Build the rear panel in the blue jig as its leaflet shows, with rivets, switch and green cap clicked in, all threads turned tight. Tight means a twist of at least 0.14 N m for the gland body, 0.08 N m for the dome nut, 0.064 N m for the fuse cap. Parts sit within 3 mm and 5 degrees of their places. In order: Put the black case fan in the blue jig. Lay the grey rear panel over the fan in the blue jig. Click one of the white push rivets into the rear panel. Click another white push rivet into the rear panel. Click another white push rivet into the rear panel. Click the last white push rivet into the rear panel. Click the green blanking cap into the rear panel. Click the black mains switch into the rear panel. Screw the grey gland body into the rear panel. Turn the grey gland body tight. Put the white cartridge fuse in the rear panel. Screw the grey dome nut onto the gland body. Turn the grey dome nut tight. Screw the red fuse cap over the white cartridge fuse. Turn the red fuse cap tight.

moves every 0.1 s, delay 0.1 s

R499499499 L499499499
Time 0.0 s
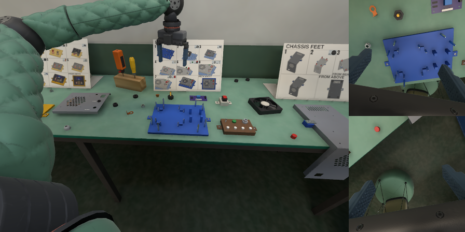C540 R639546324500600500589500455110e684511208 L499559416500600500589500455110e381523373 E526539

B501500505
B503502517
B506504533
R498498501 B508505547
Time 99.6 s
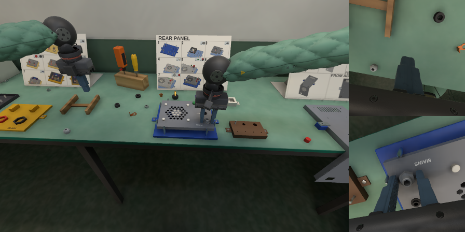C542 R534602359500600500400500503030e650511323 L409581385500600500600500495000e320534295 E503541

R501499499500449500500
R501499499500450500500e500510504
R501499499500450501500
R500499499500449501500e501510503
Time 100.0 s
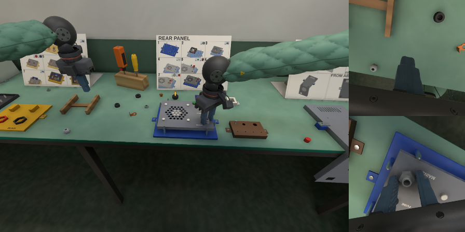C542 R534602359501600500431500427030e651516323 L409581385500600500600500495000e320534295 E503541

R501499499500448500500
R501499499500450500500e499508504
R501499499500450500500
R500499499500449500500e499509504
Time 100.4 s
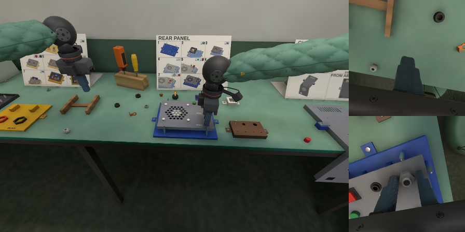C542 R534602359500600500501500400030e652519324 L409581385500600500600500495000e320534295 E503541

R501499499500449500500
R501499499500449500500e500508503
R501499499500450500500
R500499499500449500500e499509504
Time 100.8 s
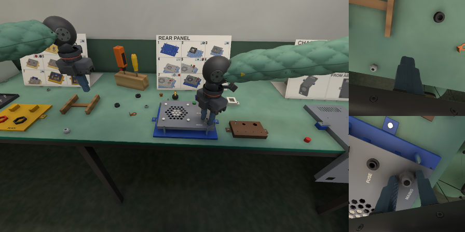C542 R534602359500600500570500429030e652522324 L409581385500600500600500495000e320534295 E503541

R500499499500450500500
R501499499500453500500e499507503
R501499499500471500500
R501498499500489500500
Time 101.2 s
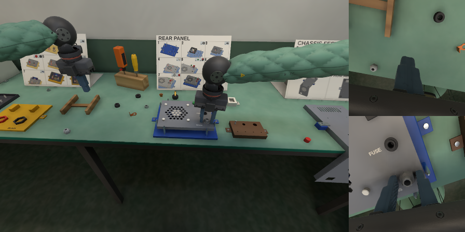C542 R534603359500600500600500490030e653524324 L409581385500600500600500495000e320534295 E503541

hold
hold
R500499499500500500470
hold
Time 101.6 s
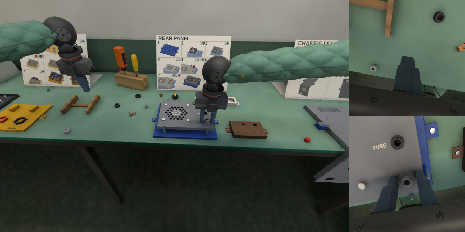C542 R534602359500600500600500494030e653524324 L409581385500600500600500495000e320534295 E503541

hold
hold
R501499499500504501500
R501499499500521501500
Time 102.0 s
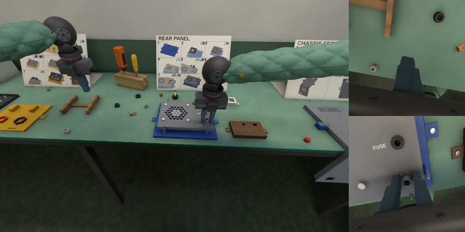C542 R534602359500600500600500494021e653524324 L409581385500600500600500495000e320534295 E503541

R500499499500540500500e498497502
R500499499500548500500
R500499499500551500500e497495502
R500499499500550500500
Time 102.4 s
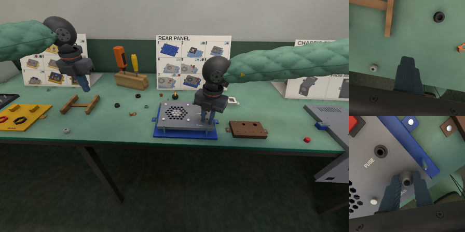C542 R534602359500600500580500440021e652522324 L409581385500600500600500495000e320534295 E503541

R501499499501550500500e498495501
R501499499501550500500
R501499499500550500500e496495502
R501499500500550500500
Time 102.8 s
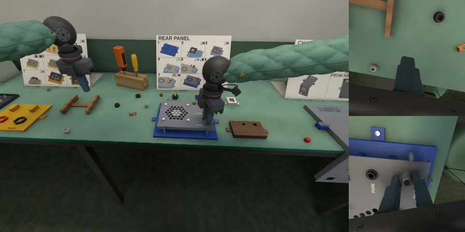C542 R534602359500600500517500402021e652520324 L409581385500600500600500495000e320534295 E503541

R500499500501551500500e497495502
R500499499501551500500
R500499499500551500500e496494502
R501499499500550500500
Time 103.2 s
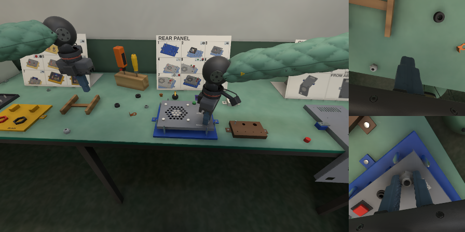C542 R534602359500600500445500416021e651517323 L409581385500600500600500495000e320534295 E503541

R501499499500550500500e495494502
R501499499500551500500
R500499499500551500500
R500499499500549500500e493494503
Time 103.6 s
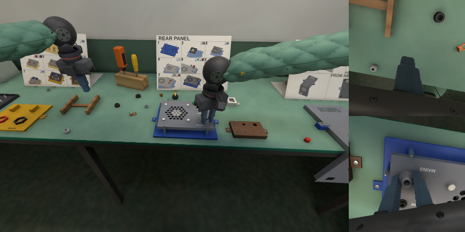C542 R534603359500600500403500476021e650513323 L409581385500600500600500495000e320534295 E503541

R500499499500551500500
R500499499500550500500e494492502
R501499499500549500500
R501499499500542500500
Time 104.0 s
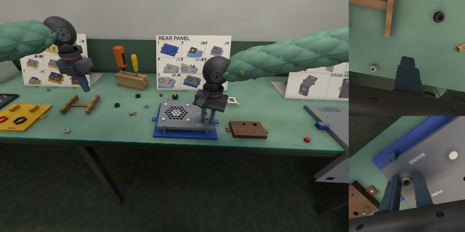C542 R534602359500600500413500549021e649509322 L409581385500600500600500495000e320534295 E503541

R501499499500533500500
R500499499500525500500e494496503
R500499499500520500500
R500499499500515500500
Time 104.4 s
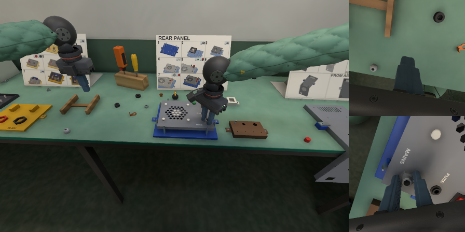C542 R534602359500600500444500583021e648507322 L409581385500600500600500495000e320534295 E503541

R501499499500510500500
R501499499500506500500
hold
hold
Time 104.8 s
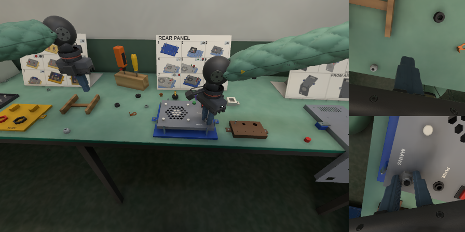C542 R534602359500600500455500589021e648506322 L409581385500600500600500495000e320534295 E503541

R500499499500501500510 L495502491500497500536
R500499499500501500509 L487507482500495500500
L479512472500492500500
L476516466500490500500
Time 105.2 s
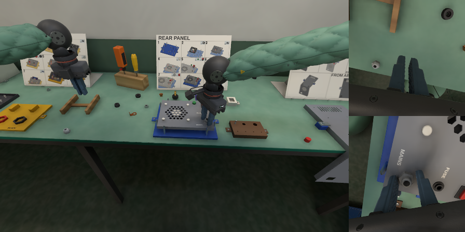C542 R534602359500600500455500589030e647506322 L405583380500600500600500500019e318536291 E503541

L475518466500490500500
L477520468500491500500
L480523472500493500500
R501498499 L483524477500495500500
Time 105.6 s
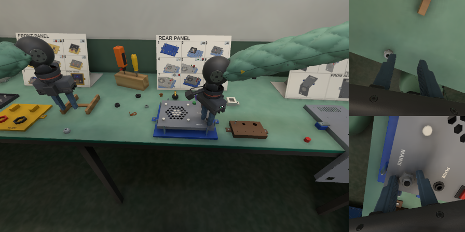C542 R534602359500600500455500590030e648506322 L393594365501600500599499515036e310546270 E503541

R501495499 L486524480500496501500
R501490499 L489524483
R501486500 L492520488500499500500
R502485500500497500500 L494515491
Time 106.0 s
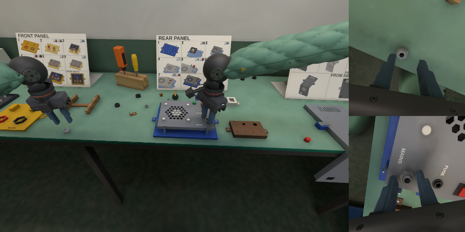C542 R534600359500600500455500589030e648505322 L388604358500600500598500519036e308549262 E503541

R504488500500487500500 L497508495
R508490500500475500500e504503498 L500502498
R511492501500463500500e507506497
R513492501500454500488e509510496
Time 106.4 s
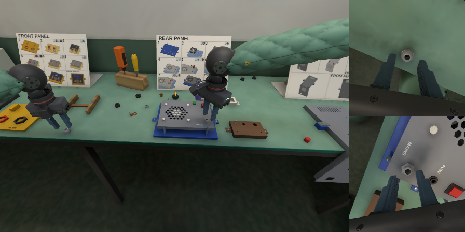C542 R536595360500600500434500575030e650505319 L387608357500600500598500519036e307551259 E503541

R514494501500449500500e511514495
R514495501500449500500e512514495
R514497501500447500500e510514496
R514499501500448500500e510514496
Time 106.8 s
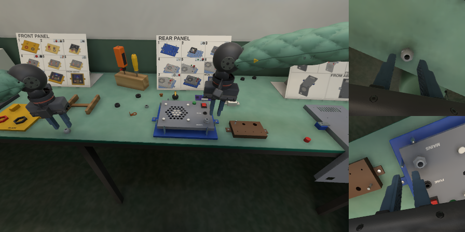C542 R542593361500600500400500509018e656509316 L387607357500600500598500519036e307551259 E503541

R514499502500448500500e509513496
R515499502500447500500e510514495
R514499501500447500500e509514496
R514499501500447500500e508513496
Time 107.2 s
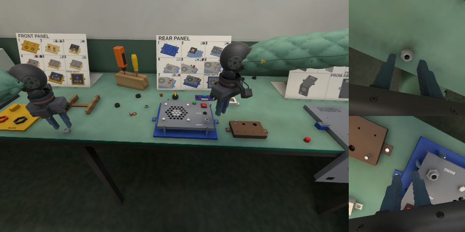C542 R548593362500600500423500436018e661514313 L387607357500600500598500519036e307551259 E503541

R514499501500448500500e508511495
R514500501500448500500e509511494
R514499501500448500500e509511494
R514498501500447500500e509512494
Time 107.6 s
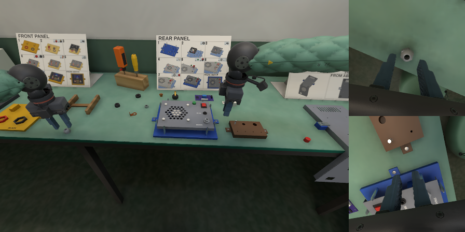C542 R554593362500600500500500400018e666520308 L387607357500600500598500519036e307551259 E503541

R514499501500447500500e508511494
R514499501500448500500e506509495
R514499502500448500500e507509494
R514499502500448500500e507509494
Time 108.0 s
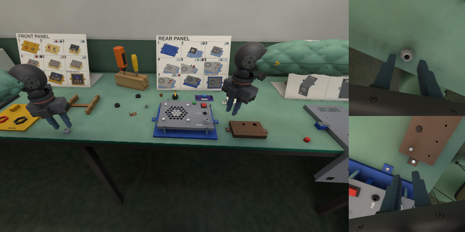C542 R559593363500600500564500423018e670524305 L387608357500600500598500519036e307551259 E503541

R514502501500449500500e507510494
R515508501500454500500e506512495
R514516501500463500500e506514496
R510523501500481500500e503513500
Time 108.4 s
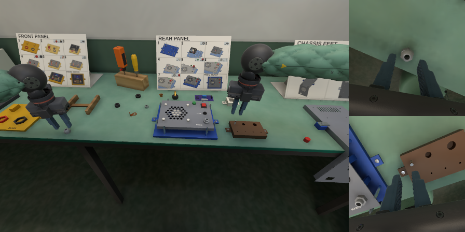C542 R565596364500600500599500483018e673528301 L387607357500600500598500519036e307551259 E503541

R506525500500494500500
R503522499
R501515499
R501508499
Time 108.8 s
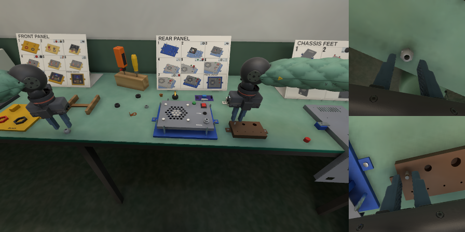C542 R567606365500600500600500494018e675533300 L387608357500600500598500519036e307551259 E503541

hold
hold
R500498499500500500497
hold
hold
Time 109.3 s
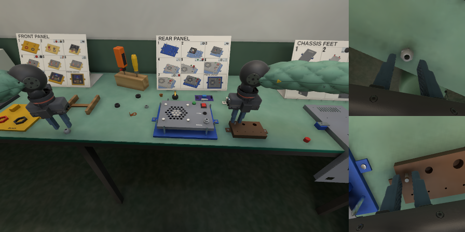C542 R567608365500600500600500494018e675534301 L387607357500600500598500519036e307551259 E503541

R501499499500500500497
hold
R501499499500500500497
hold
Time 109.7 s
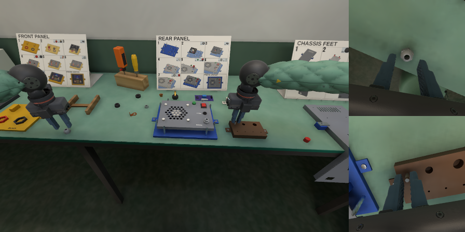C542 R567608365500600500600500494008e674534301 L387608357500600500598500519036e307551259 E503541

R501499499500500500497
hold
hold
hold
R500496499
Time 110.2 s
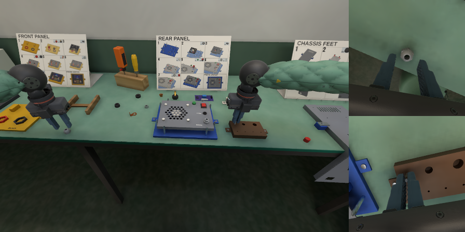C542 R567608365500600500600500494005e674534301 L387608357500600500598500519036e307551259 E503541

R500492499500500500507
R501489499
R501486499
R498481500
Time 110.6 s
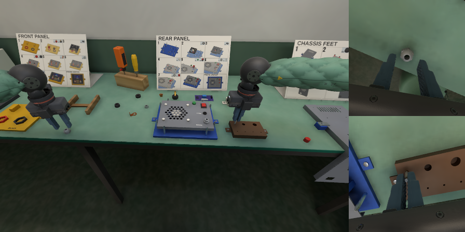C542 R567604365500600500600500494005e674533301 L387608357500600500598500519036e307551259 E503541

R493476501e492488508
R483471504e487484515
R473467506e480482523
R463474509e473483532
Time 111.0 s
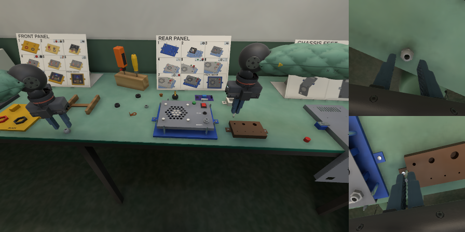C542 R561593366500600500600500494005e672528303 L387607357500600500598500519036e307551259 E503541

R456486511e467487538
R452496512e463491541
R455503511501499501500e463497538
R468510508e472502528
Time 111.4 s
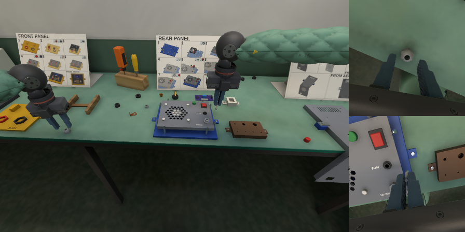C542 R542589371501600499600499494005e659521318 L387608357500600500598500519036e307551259 E503541

R482515504
R492511501
R498504499
hold
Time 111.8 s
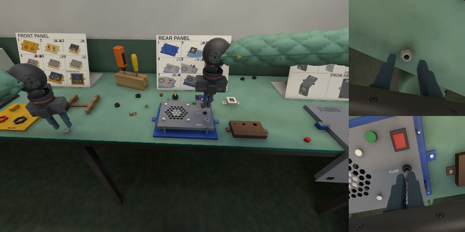C542 R535594373500600500600500495005e651522326 L387607357500600500598500519036e307551259 E503541

hold
R501500500
R502503500
R502505500
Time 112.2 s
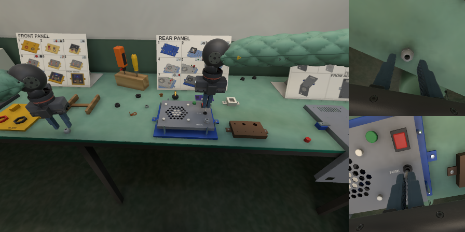C542 R535594373500600500600500495005e651522326 L387607357500600500598500519036e307551259 E503541

R501505499
hold
R501500499
hold
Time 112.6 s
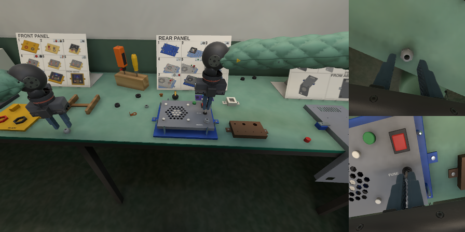C542 R535596373500600500600500495005e651523326 L387607357500600500598500519036e307551259 E503541

hold
L501506499500501500500
L501513499
L500515499500502500500
L500513500
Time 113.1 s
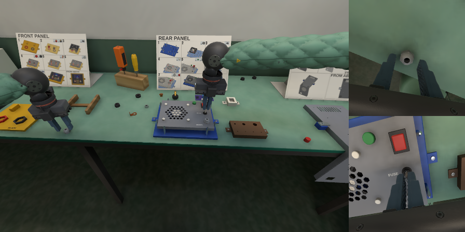C542 R535596373500600500600500495005e651523326 L387611357500600500598500518036e307551259 E503541

L501507499
L501501499
hold
L501498499500500500464
hold
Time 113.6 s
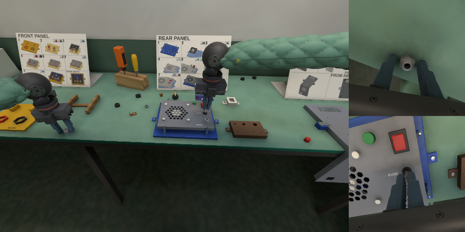C542 R535596373500600500600500495005e651523326 L387614357500600500599500517036e307552259 E503541

hold
hold
hold
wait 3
R501504499 L500494500
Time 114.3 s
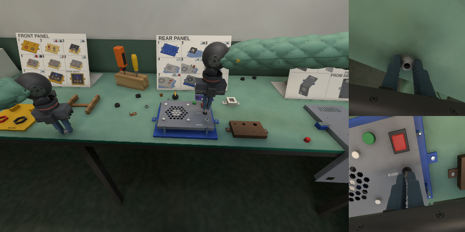C542 R535596373500600500600500495005e651523326 L387614357500600500599500517021e307552259 E503541

R501509499 L501489499
R501510499 L504481499
R501509499 L508473499500501501500
R501505499 L516466500e504489516
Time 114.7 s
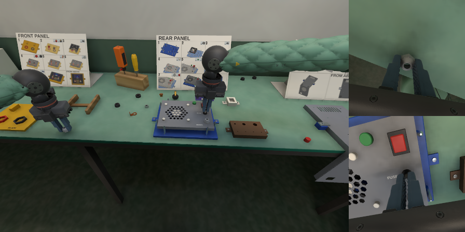C542 R535600373500600500600500495005e651525327 L387610357500600500599500517021e307551259 E503541

R501501499500500500510 L524465499500501500500e505486522
L535470500500502500500
L544480500
L551489501500502500500
